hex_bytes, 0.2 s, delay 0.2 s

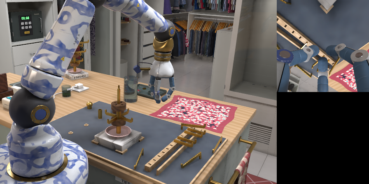R 90 386 1019, -1 100 1, 33 0 94, 14, tips 0 -16 145, 13 7 145, -13 7 144. Base. Camera 572, 1 34 94, 100 -3 0

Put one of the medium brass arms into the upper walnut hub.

62891299C8047FD908DBA800800800800800800800800800800800800
